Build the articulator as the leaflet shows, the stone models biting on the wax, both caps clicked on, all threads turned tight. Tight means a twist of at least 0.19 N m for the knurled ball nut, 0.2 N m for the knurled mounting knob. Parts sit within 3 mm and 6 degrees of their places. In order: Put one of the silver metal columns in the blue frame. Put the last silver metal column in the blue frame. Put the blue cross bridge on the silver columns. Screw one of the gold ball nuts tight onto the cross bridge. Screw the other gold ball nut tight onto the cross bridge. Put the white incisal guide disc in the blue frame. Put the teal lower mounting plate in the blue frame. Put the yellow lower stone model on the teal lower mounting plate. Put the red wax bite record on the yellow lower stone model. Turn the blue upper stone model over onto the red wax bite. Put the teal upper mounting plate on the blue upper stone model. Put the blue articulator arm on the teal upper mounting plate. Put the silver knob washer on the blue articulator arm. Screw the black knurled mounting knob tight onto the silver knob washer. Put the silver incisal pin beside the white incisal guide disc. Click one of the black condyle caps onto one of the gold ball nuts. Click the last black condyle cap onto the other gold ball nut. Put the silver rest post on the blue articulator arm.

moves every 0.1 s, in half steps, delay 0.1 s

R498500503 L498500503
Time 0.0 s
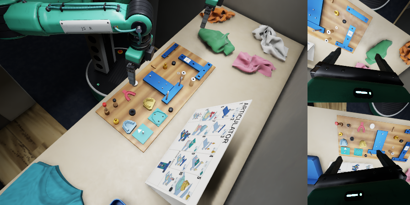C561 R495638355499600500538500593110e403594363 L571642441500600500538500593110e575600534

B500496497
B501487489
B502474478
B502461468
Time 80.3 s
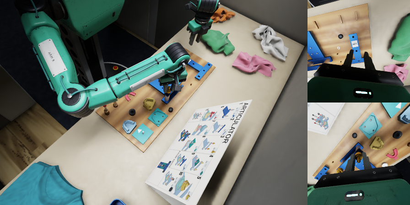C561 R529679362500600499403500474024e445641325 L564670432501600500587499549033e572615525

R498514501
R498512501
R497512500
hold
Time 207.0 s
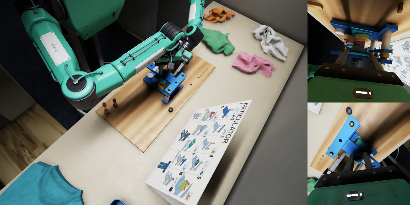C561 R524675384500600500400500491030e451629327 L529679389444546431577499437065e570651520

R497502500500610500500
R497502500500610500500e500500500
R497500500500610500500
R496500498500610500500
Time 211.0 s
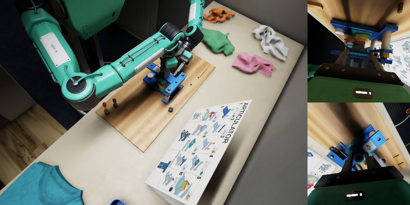C561 R524675384500600500458500591038e451630327 L529679389444546431578499437065e570651520

R498502501500394500500
R499502498499396498500
R497502500499396498500
R497500500499394498500e500492500
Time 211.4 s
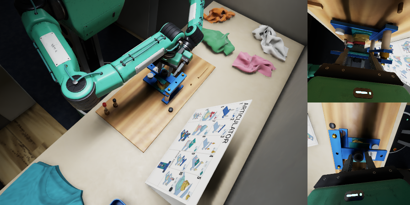C561 R524675384500600500406500535038e451629327 L529679389444546431578499437065e570651520

R498500501500394500500
R498502501500394500500
R497504500500396500500
R497500500499396498500e499492498
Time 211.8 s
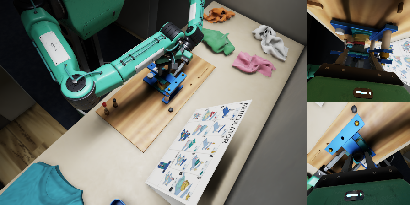C561 R524675384500600500406500466038e451629327 L529679389444546431578499437065e570651520

R498500501499394498500
R498500501500396500500
R497500500500394500500
R497500500500394500500e499492498
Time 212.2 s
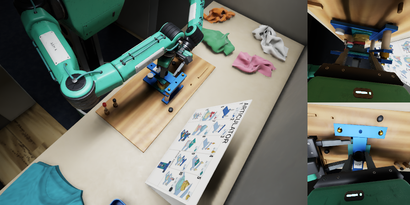C561 R524675384500600500465500406038e451628327 L529679389444546431578499437065e570651520

R498502501500418500500
R498502501500460500500
hold
hold
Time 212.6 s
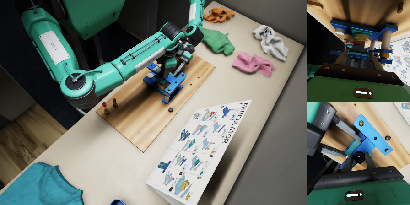C561 R524675384499600500522500402038e451627327 L529679389444546431578499437065e570651520

R497500500500502500462
hold
hold
hold
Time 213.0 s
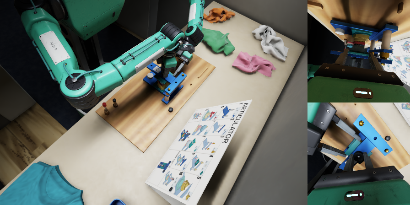C561 R524675384499600500522500402030e451627327 L529679389444546431577499437065e570651520

R498502501500508500500
R498502501500522500500
R498502501500550500500
R498502501502584499500
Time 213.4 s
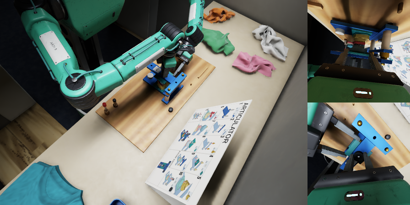C561 R524675384499600500515500401030e451627327 L529679389444546431577499437065e570651520

R498502501500604500500
R497502500500610500500e500500500
R499502498500610500500
R499502498500610500500
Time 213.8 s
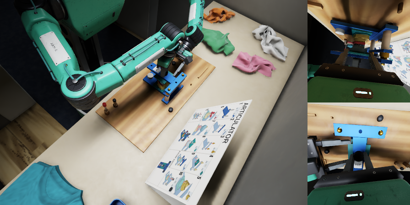C561 R524675384500600500447500415030e451628327 L529679389444546431578499437065e570651520

R497502500500610500500
R497502500500610500500e500500500
R497502500500610500500
R497502500500612500500
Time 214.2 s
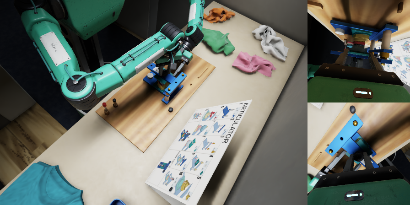C561 R524675384500600500402500481030e451629327 L529679389445547431578499437065e570651520

R497502500500612500500
R496502498500610500500e500502500
R496502498500612500500
R496502498500612500500
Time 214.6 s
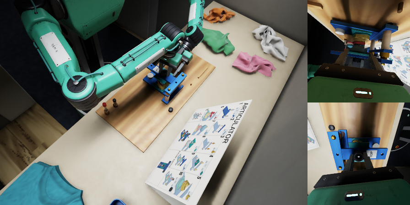C561 R524675384500600500419500558030e451630327 L529679389444546431577499437065e570651520

R496502498500612500500
R494502499500612500500e500500500
R496502501500610500500
R496502501502610499500
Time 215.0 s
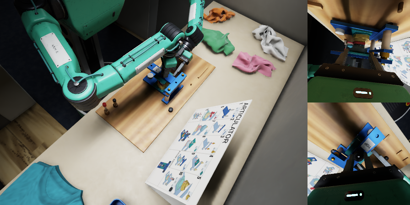C561 R524675384500600499489501599030e451631327 L529679389444546431577499437065e570651520

R496502501502610499500
R496502501502610499500e501502502
R496502501503610500500
R496502501503610500500
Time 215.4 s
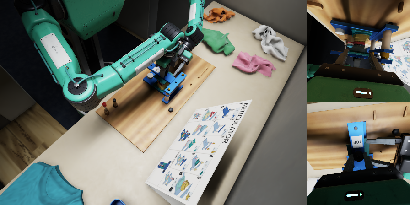C561 R524675383500600499565501576030e451632328 L529679389444547431577499437065e570651520

R497502503502610499500
R497500503500612500500
R497500503502612499500e501504502
R497500503502610499500
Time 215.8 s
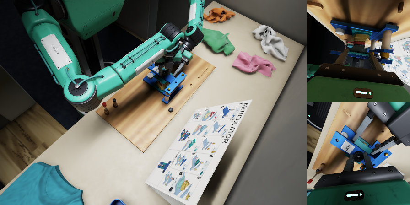C561 R524675383500600499599501513030e451634328 L529679389444546431577499437065e570651520

R498500501502586499500
R498500501502542499500
hold
hold
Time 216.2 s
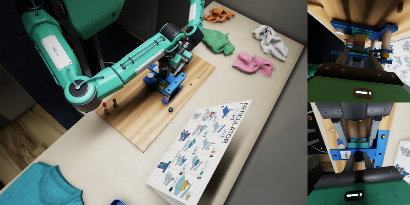C561 R524675383499600500585500447030e451635328 L529679389444546431577499437065e570651520

R498500501500500500510
R498500501500500500508
hold
hold
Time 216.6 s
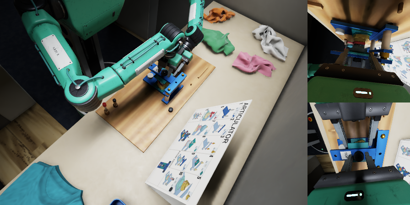C561 R524675384499600500584500446038e451635328 L529679389444546431577499437065e570651520

R497502500499492498500
R497502500499456498500
R498502501500418500500
R498502501500398500500e503486500
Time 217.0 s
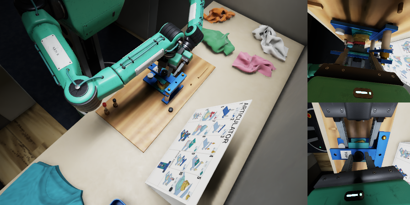C561 R524675384500600499587500451038e451635328 L529679389444546431577499437065e570651520

R498500501500396500500
R497500500500394500500
R497502500500394500500
R497502500500394500500
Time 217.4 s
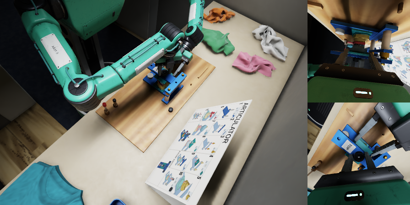C561 R524675384500600500594500533038e451633328 L529679389444546431578499437065e570651520

R497500500500396500500e499492498
R497500500499396498500
R498500501499394498500
R498502501500394500500e503488500
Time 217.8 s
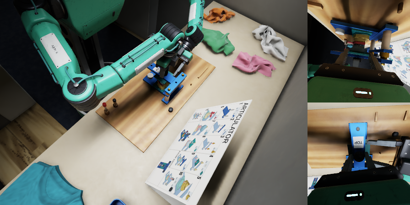C561 R524675384500600500544500590038e451632327 L529679389444546431577499437065e570651520

R498502501500396500500
R497500500500394500500
R497500500500396500500
R499502498499396498500
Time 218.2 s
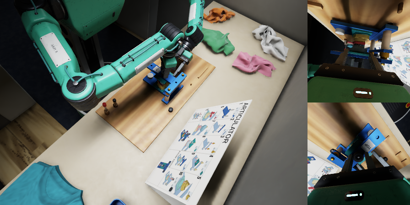C561 R524675384500600500467500594038e451630327 L529679389444546431578499437065e570651520

R498502501499394498500e499492498
R498500501500394500500
R498500501500394500500
R497502500499396498500
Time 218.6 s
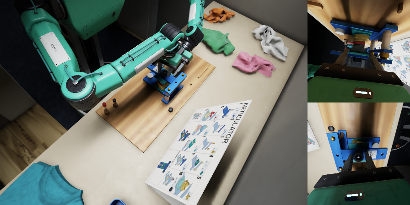C561 R524675384500600500410500543038e451629327 L529679389444546431578499437065e570651520

R497502500499396498500e499490498
R497500500500394500500
R498500501500394500500
R498502501499396498500
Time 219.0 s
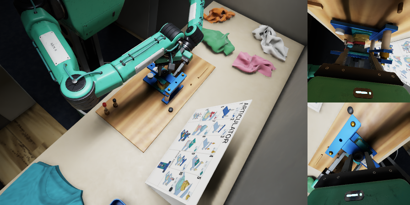C561 R524675383500600500406500467038e451628327 L529679389444546431578499437065e570651520

R497502500499396498500
R497500500500394500500
R498500501500392500500e499494498
R498502501500394500500
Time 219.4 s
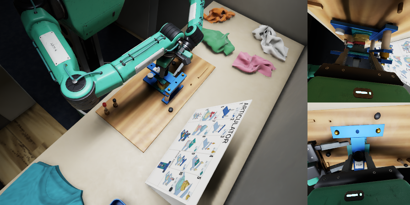C561 R524675383500600500456500410038e451629327 L529679389444546431578499437065e570651520

R497502500499402498500
R497502500500440500500
R497500500500476500500
R498500501
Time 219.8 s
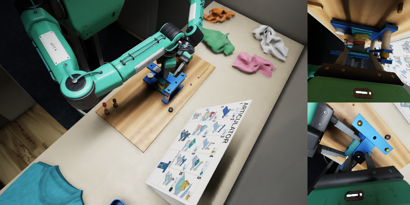C561 R524675383500600500520500402038e451628327 L529679389444546431578499437065e570651520

R498500501500500500462
hold
hold
hold
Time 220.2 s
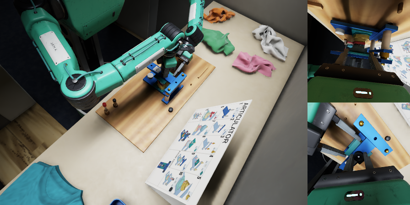C561 R524675384499600500522500402030e451628327 L529679389444546431578499437065e570651520

R498502501502504499500
R498502501502516499500
R498504501500534500500e499494498
R498504501500566500500
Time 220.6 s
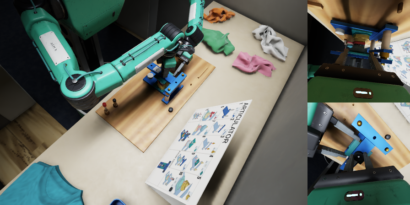C561 R524675384500600500514500401030e451628327 L529679389444547431577499437065e570651520

R498504501500596500500
R497504500502608499500
R497504500502610499500
R497504500500612500500e500500500
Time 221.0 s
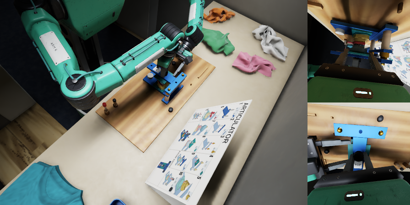C561 R524675384500600500448500415030e451628327 L529679389445547431578499437065e570651520

R499504498500612500500
R499504498500612500500
R497502500502612499500
R497502500502612499500
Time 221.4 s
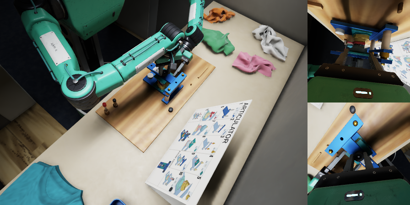C561 R524675384500600500402499480030e451629327 L529679389445547431578499437065e570651520

R497502500500612500500e500500500
R496502498500612500500
R496502498500610500500
R496502498500610500500
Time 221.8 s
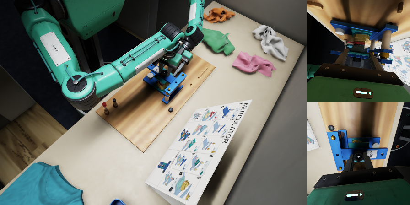C561 R524675384500600500420500560030e451630327 L529679389444547431577499437065e570651520

R497502500500610500500e500502500
R497502500500612500500
R497502500500610500500
R496502501500610500500
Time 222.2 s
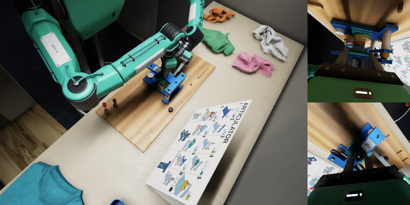C561 R524675384500600500489500599030e451631327 L529679389444546431577499437065e570651520

R496502501502610499500e500502500
R496502501502610499500
R496502501502610499500
R496502501502610499500
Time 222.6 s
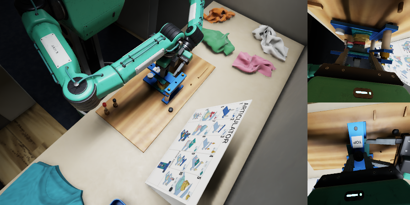C561 R524675383500600499566501575030e451632327 L529679389444547431577499437065e570651520

R497502503502608499500
R497502503502610499500e503504503
R497502503502610499500
R497502503502610499500
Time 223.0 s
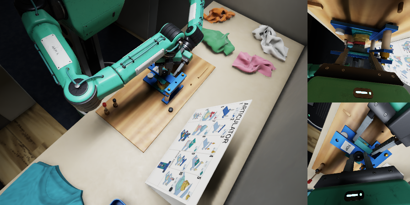C561 R524675383500600499599500514030e451633328 L529679389444546431577499437065e570651520

R498502501502604499500
R498502501502564499500
R498502501502524499500
hold
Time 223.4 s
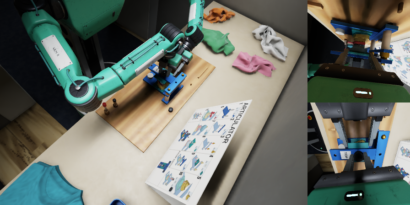C561 R524675383499600500586500448030e451636328 L529679389444546431577499437065e570651520

hold
R498502501500500500510
R498502501500500500508
hold
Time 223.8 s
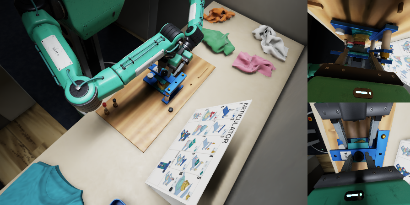C561 R524675384499600500584500447040e451636328 L529679389444546431577499437065e570651520

hold
R497500500499492498500
R497500500499456498500e497490497
R498500501500416500500
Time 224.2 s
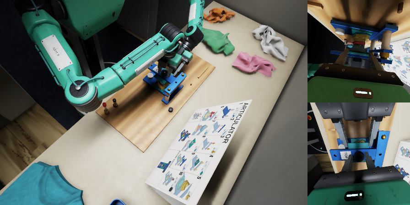C561 R524675384500600499588500452038e451636328 L529679389444546431577499437065e570651520

R498500501500398500500
R498502501500396500500
R497502500500394500500e497490497
R497502500500394500500
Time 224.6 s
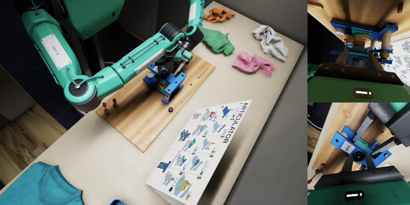C561 R524675384500600500599500514038e451634328 L529679389444546431577499437065e570651520

R497500500500394500500
R498502501500396500500
R498502501500394500500e503486500
R497500500500394500500
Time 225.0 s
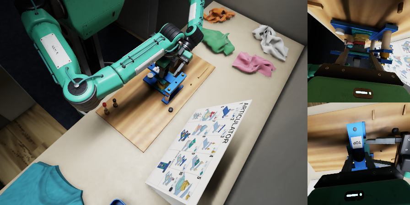C561 R524675384500600500552500585038e451633328 L529679389444546431578499437065e570651520

R499500498499394498500
R497502500499394498500
R498502501500394500500
R498500501500396500500
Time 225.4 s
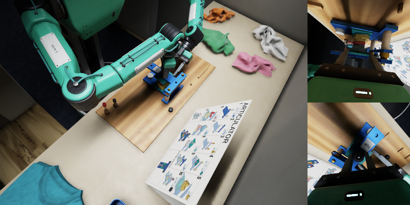C561 R524675384500600500485500599038e451631327 L529679389444546431578499437065e570651520

R498500501500394500500e499492498
R497502500499394498500
R497502500499394498500
R497502500500394500500
